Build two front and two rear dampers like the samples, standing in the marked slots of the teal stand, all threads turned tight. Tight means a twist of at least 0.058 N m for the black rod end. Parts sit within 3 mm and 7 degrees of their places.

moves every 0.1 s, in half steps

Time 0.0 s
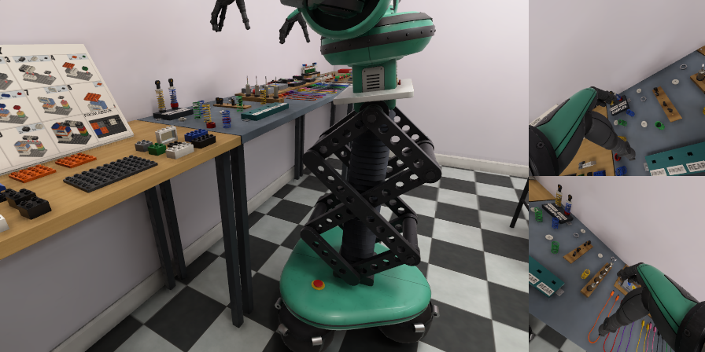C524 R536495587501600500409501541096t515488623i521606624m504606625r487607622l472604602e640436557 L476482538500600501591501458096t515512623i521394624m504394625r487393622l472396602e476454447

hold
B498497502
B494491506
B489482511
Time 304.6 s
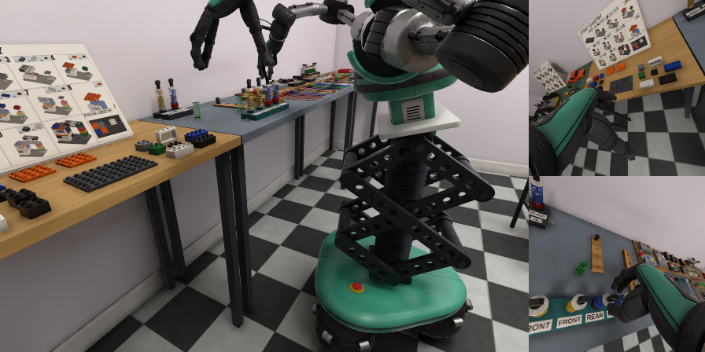C524 R505525543501600500454501589027t515526624i524567625m506568625r490541564l478540557e574467583 L487504390501600500599499487096t515512623i521394624m504394625r487393622l472396602e570500345

R489442508500496500500t500505500i500497500m500495500l501499503e512480496
R478430517500496500500e510478493
R461436527500494500500t500504500i500497500m500496500e504482492
R443454541500494500500t500500501i500499501m501500500
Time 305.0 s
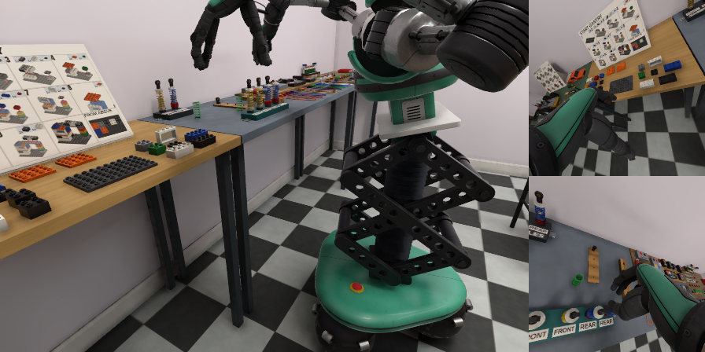C524 R500513546501600500452501587018t515531624i524564625m506563625r490540566l479539560e576463582 L487504390501600500599500487096t515512623i521394624m504394625r487393622l472396602e570500345

R425478554500494500500t501505499i500498500m500497499r500501499l500500499
R416500561500494500500t500501500i500499500m500499500r500501500l500501500
R413522564501494502500t500504499i500498500m499498500l500500499e467516490
R414534562501492502500t501509498i499496499m500496499r500500498l500500498e467518490
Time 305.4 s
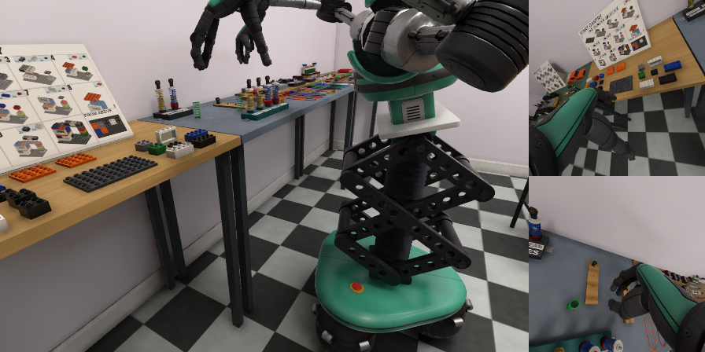C524 R481513560502600499447501585013t515534624i524562625m506561625r490541566l479539559e571465580 L487504390501600500599499487096t515512623i521394624m504394625r487393622l472396602e570500345

R418544560501492502500t500499500i500499500m500501500r500499500l500499500e464524489
R421552558501492502500r500500501l500500501e460528487
R424560555501494502500m500502501
R424564555501494502500
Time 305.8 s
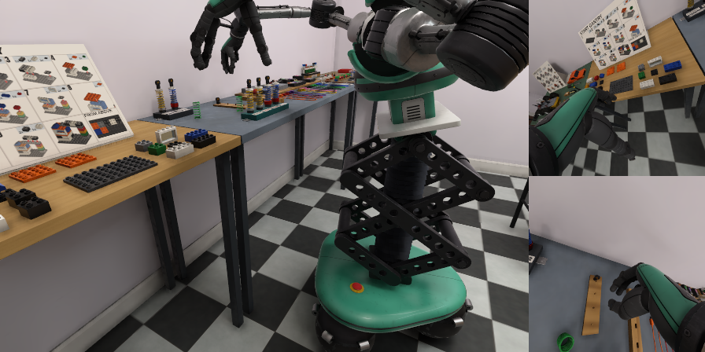C524 R465524572502600500443502582014t515533624i524561625m506562625r490540566l478539559e562471577 L487504390500600500599500487096t515512623i521394624m504394625r487393622l472396602e570499345

R427570553501494502500
R432574549501492502500
R445570539
R457564530501494504500
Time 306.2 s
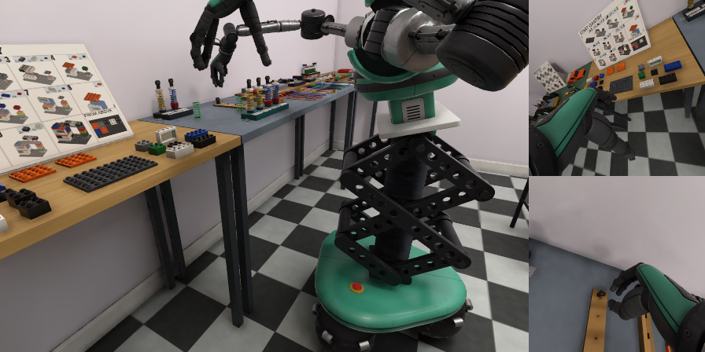C524 R452538582502600500439502579014t515532624i524561625m506561625r490541566l478539560e552481572 L487504390501600500599499487096t515512623i521394624m504394625r487393622l472396602e570499345

R474550519
R487536510501498502500e488514491
R495520504
hold
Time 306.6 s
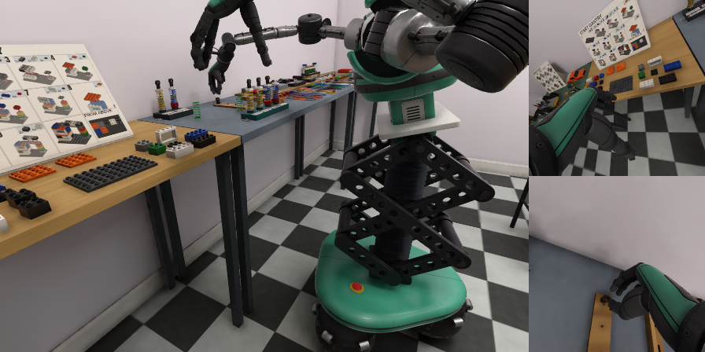C524 R449545584502600500438501578014t515532624i524561625m506561625r490541566l478539560e549485570 L487504390501600500599499487096t515512623i521394624m504394625r487393622l472396602e570500345

hold
hold
R499514498
R499526498
R499534498
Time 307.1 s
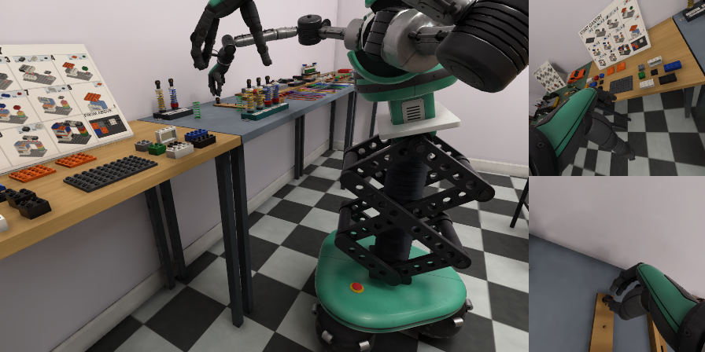C524 R449547584501600500438501578014t515532624i524561625m506561625r490541566l478539560e549486570 L487504390501600500599499487096t515512623i521394624m504394625r487393622l472396602e570500345

R500530500t500502500i500498500m500497500
R502522499t500504500i500496500m500495500
R502512499i500496500m500495500
Rt500503500i500496500m500495500
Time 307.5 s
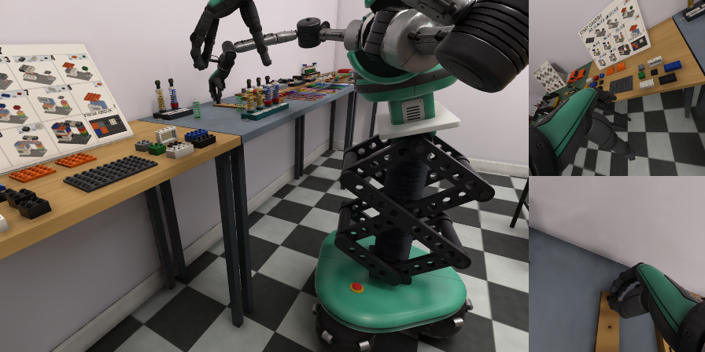C524 R449552583501600500438501578008t515535624i524559625m506558625r490541566l478539560e549488570 L487504390501600500599499487096t515512623i521394624m504394625r487393622l472396602e570500345

Rt500503500i500495500m500495500
Rt500499500i500497500m500499500
Rt500504499i500499500m500499499r500500499
Rt501509497i499498499m500497498r500500497l501500497
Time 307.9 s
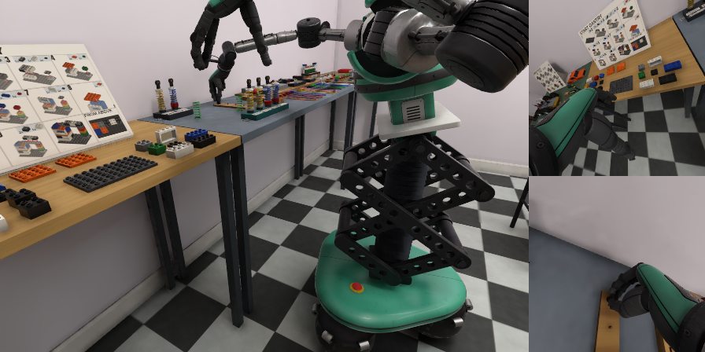C524 R449552583501600500438500578006t515534624i524556626m506555626r490541566l478539560e549488570 L487504390501600500599499487096t515512623i521394624m504394625r487393622l472396602e570500345

Rt501510497
Ri499496498m499495498r500500497
Rr500500497l501500497
R500498500
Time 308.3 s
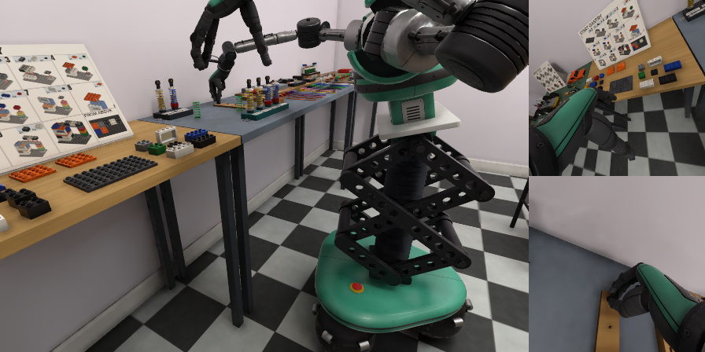C524 R449552583501600500438501578004t515536624i524556625m506555625r490540562l479539556e549488570 L487504390501600500599499487096t515512623i521394624m504394625r487393622l472396602e570500345

R500490500r500500497
R500478500r500500497l500500498
R502460499500492500500
R508448497500484500500r499501497l500501498
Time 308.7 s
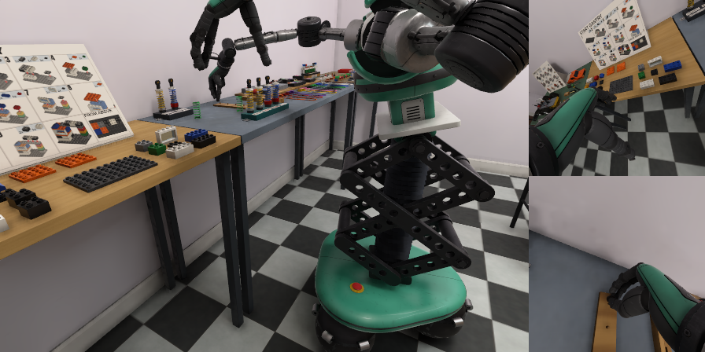C524 R449549583501600500437500578004t515536624i524556625m506555625r491540559l479539554e549487570 L487504390501600500599499487096t515512623i521394624m504394625r487393622l472396602e570500345

R522438493500474500500e537466532
R538432487498468501500e553458543
R550434480498466501500r500501499l500501499
R557442477500464500500
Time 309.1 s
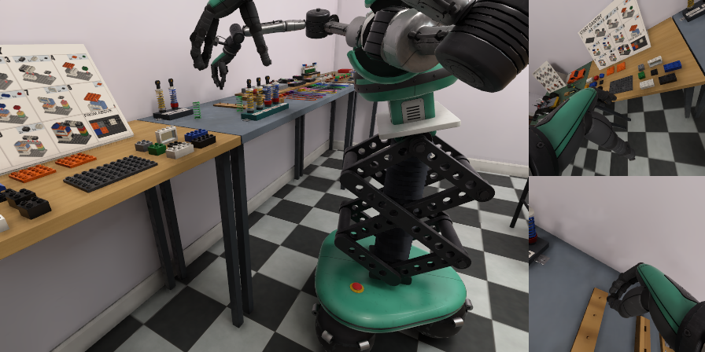C524 R456535581500600500422500562004t515536624i524556625m506555625r490541557l479541552e560479578 L487504390501600500599499487096t515512623i521394624m504394625r487393622l472396602e570500345

R563450474499464498500
R568456474499464498500t500509498m500496498r500501499l500501499
R571462471499464498500
R573468470499464498500e573500533
